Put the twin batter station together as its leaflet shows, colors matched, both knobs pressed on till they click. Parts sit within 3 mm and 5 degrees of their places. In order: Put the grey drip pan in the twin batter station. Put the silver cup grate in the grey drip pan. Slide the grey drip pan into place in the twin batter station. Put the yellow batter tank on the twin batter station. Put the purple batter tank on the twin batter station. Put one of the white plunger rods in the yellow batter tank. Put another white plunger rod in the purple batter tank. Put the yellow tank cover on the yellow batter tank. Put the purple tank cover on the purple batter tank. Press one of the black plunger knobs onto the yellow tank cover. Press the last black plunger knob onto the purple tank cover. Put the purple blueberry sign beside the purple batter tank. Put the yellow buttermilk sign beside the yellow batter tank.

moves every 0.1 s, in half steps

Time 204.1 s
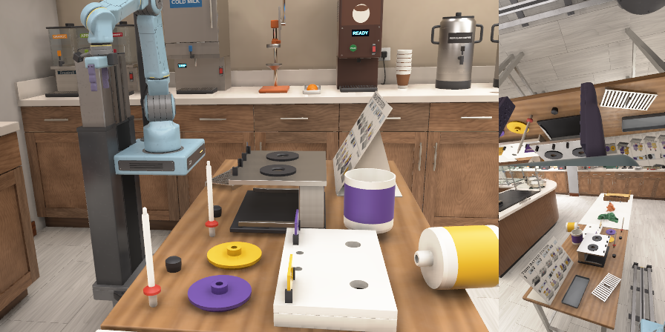C516 R386542624500600500515500599072e408473701

R500500500500500500460
R520510506500506498460
R549524515497516497460
R576536525497524497460
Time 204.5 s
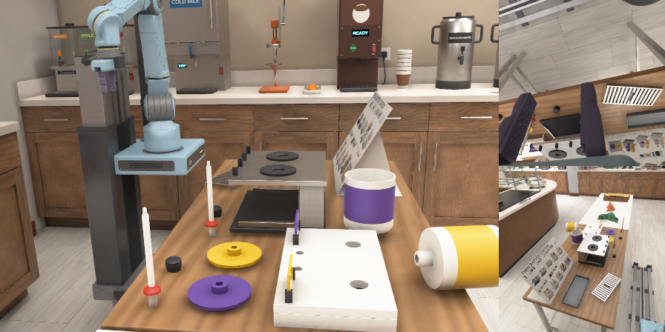C516 R393545626501600499523501597041e409473703

R588542530497528495472
R593546529497530495500
R596546530497532495500
R594546531497532495500
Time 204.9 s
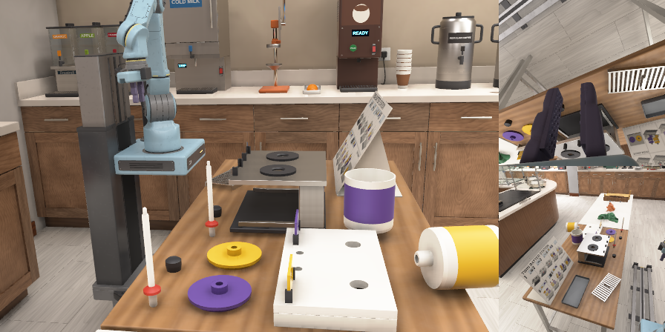C516 R413555633504600495544502590020e410472709

R594546531496532493500
R594546531496532493500
R593548529497532495500
R596548530497532495500
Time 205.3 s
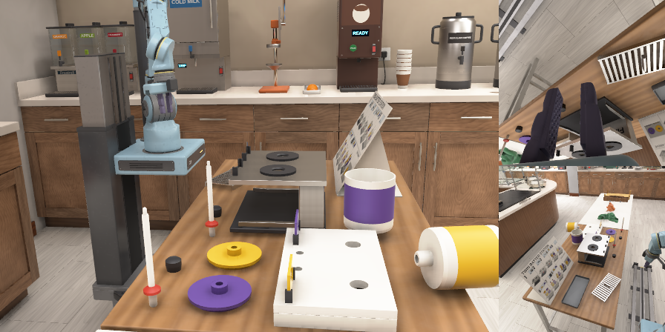C516 R434566639507599491564502577020e413472711

R595546528496530493500
R593546529496530493500
R591546529495532495500
R591546529495532497500
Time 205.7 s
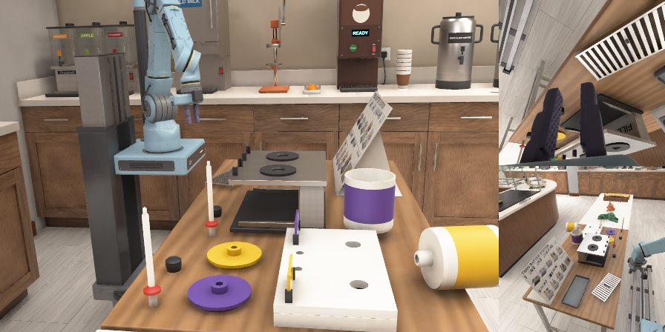C516 R455576646509599486580502560020e419473708

R591546529495532495500
R593546529495532495500
R593546529493532498500
R593546529493532498500
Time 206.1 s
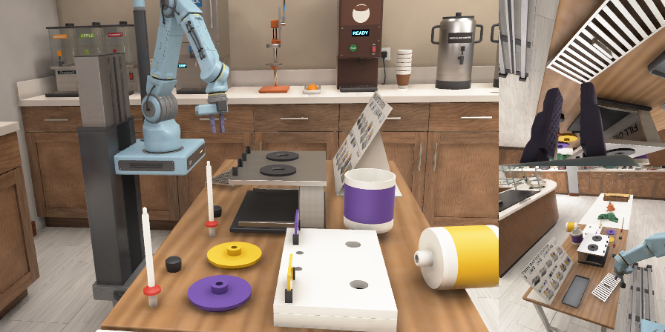C516 R475586652507598479592502539020e434476705

R591546529493532498500
R591546529493532498500
R593546529493530498500
R593548527493530498500
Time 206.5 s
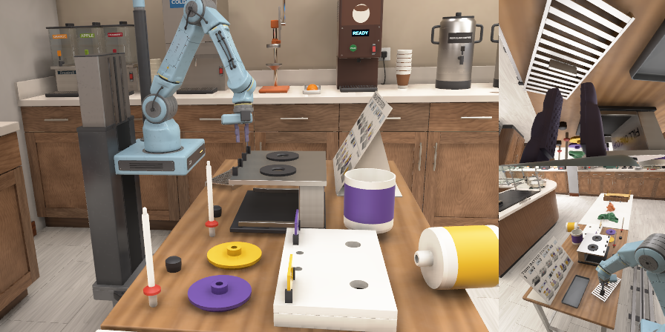C516 R496597658503596473599502517020e455484708

R591548527493532498500
R591546529494532499500
R589544528494530499500
R580542524493526498500
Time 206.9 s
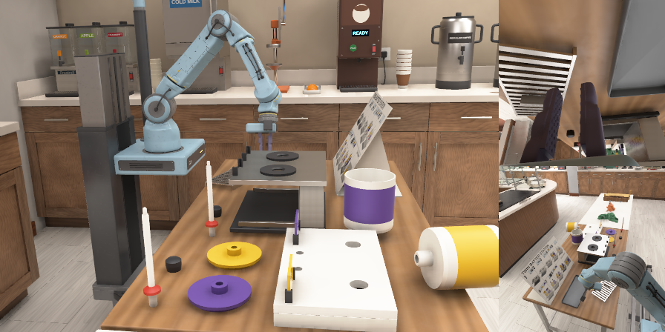C516 R516607665497595469600501493020e475496718

R565534521493522498500e554550526
R547524515496516499500e537538518
R531516509498510499500
R516508506
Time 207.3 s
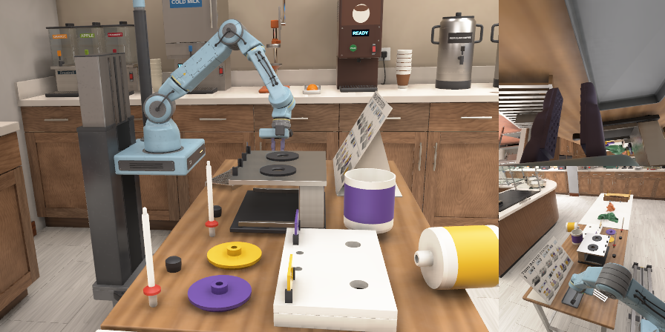C516 R525612668494594466598500482020e484505723

R505504503500502500500
hold
hold
R501500496
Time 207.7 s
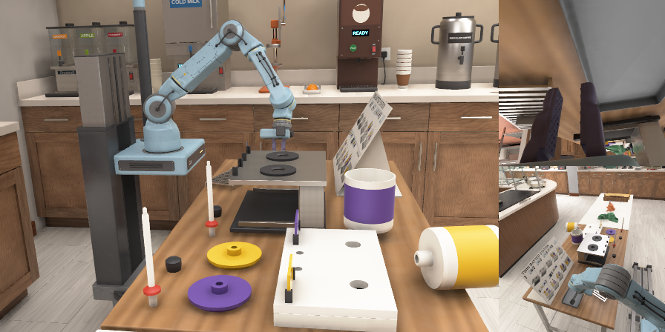C516 R525612668494594466598500482020e485506723

R506514484
R510530473500498500500
R505540478
R500538490
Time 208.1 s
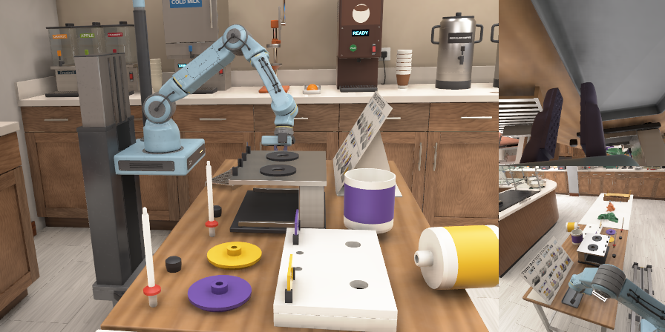C516 R526618664494594466598500483020e488510719

R497526497
R498516499
R498508500
hold
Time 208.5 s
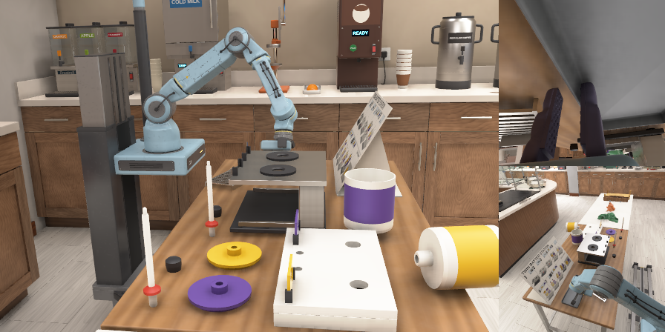C516 R526622663494594466598500483020e490513719

hold
hold
R500500500500500500480
hold
hold
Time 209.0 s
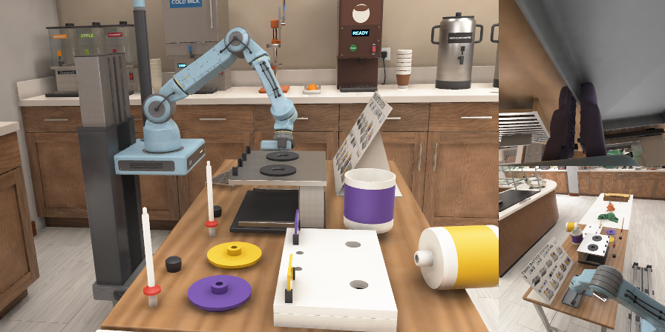C516 R526622663494594466598500482003e490513719

hold
hold
hold
R500488502
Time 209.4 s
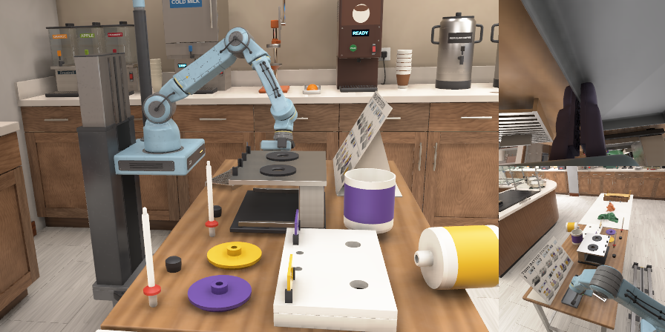C516 R526622663494594466598500482002e490513719

R500464502
R490456517
R472466546500500498500
R457480570
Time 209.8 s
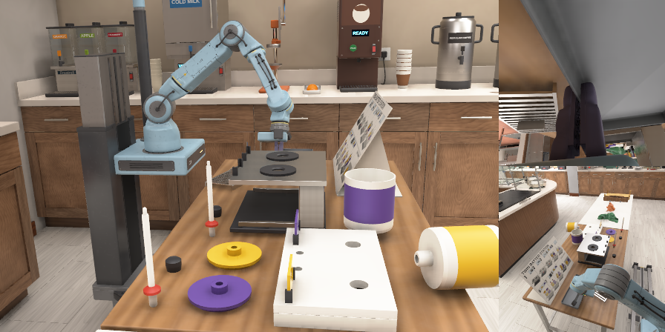C516 R522614670495594466599500483002e485507723

R451488580500498500500
R448490582
R448492584500498500500
R448490584
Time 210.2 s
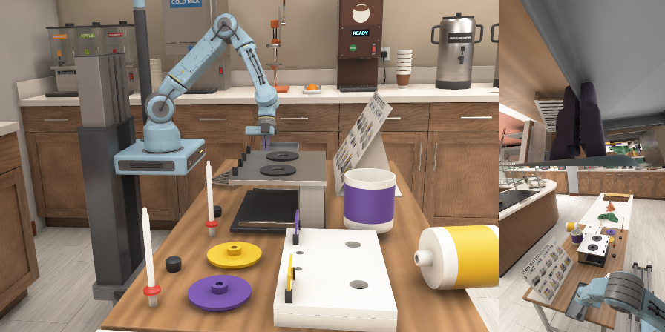C516 R511612688495594466599500484002e478499736

R450492582500498500500
R450492582
R453492577
R457492568
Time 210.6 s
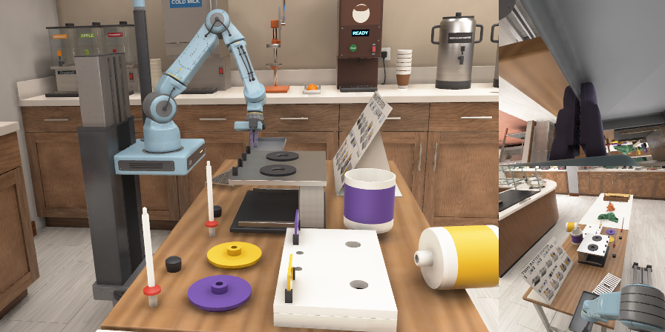C516 R500611706495594466599500485002e469495749

R466494555500498500500
R475496543
R484496528
R491496514
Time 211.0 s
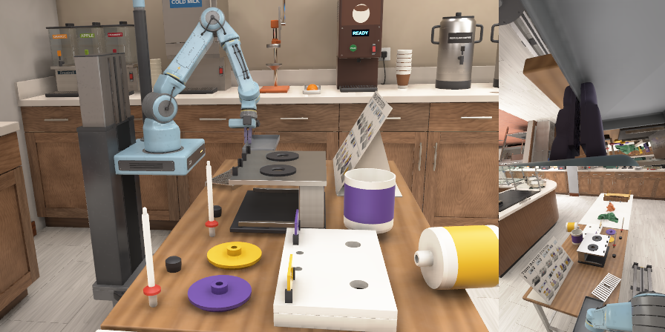C516 R495610714496594466599500486002e463492756

R497498505
hold
hold
B500498500
B500494500
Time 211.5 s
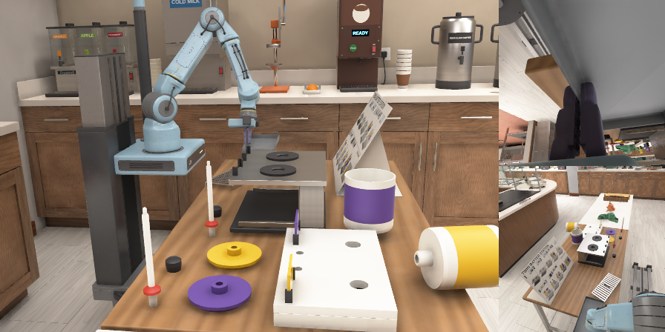C516 R495610714495594466599500486002e462492756

B500487500
B500480500
B500473500
B500467500
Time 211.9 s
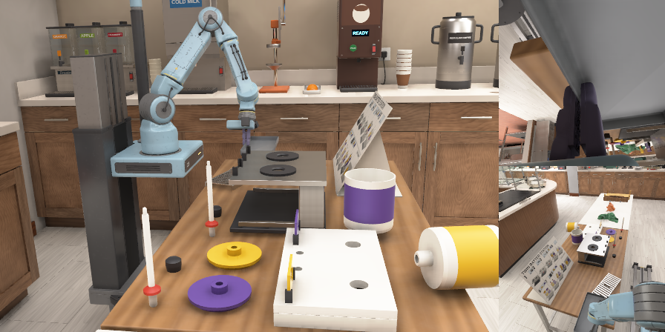C516 R494610704495594466599500486002e461492748

B500461500
B500455500
B500450500
B500445500
